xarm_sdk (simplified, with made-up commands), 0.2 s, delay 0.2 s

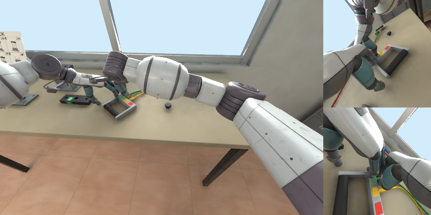R 776 183 22, 2 -4 -100, 97 24 1, 1, tips 4 52 149, 29 68 154, 15 78 157. L 738 267 35, 10 -16 -98, -37 91 -19, 75, tips 22 -9 153, 30 -105 155, 6 -103 154. Base. Camera 253 -4 440, 71 -2 -70, -3 -100 0
right.set_servo_cartesian([775.6, 183.2, 22.2, 179.3, 2.3, 103.7])
right.set_gripper_position(5)
right.move_thumb(3.8, 52.0, 148.6)
right.move_index(29.2, 68.5, 154.4)
right.move_middle(15.2, 77.7, 156.9)
left.set_servo_cartesian([738.1, 267.1, 35.3, -169.0, 1.9, -157.6])
left.set_gripper_position(535)
left.move_thumb(21.6, -8.7, 153.3)
left.move_index(29.9, -104.7, 155.0)
left.move_middle(6.3, -103.3, 154.0)
base.move(0.0, 0.0, 0.0)

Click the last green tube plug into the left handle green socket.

right.set_servo_cartesian([768.3, 197.8, 22.3, 179.2, 2.0, 102.8])
right.set_gripper_position(0)
right.move_thumb(27.5, 96.3, 124.7)
right.move_index(28.8, 34.9, 136.1)
right.move_middle(6.6, 51.4, 144.6)
left.set_servo_cartesian([740.2, 263.8, 11.3, -172.6, 0.5, -157.5])
left.set_gripper_position(640)
left.move_thumb(21.7, -8.2, 153.2)
left.move_index(29.2, -118.6, 152.9)
left.move_middle(3.9, -120.8, 158.0)
base.move(0.1, -0.1, 0.0)
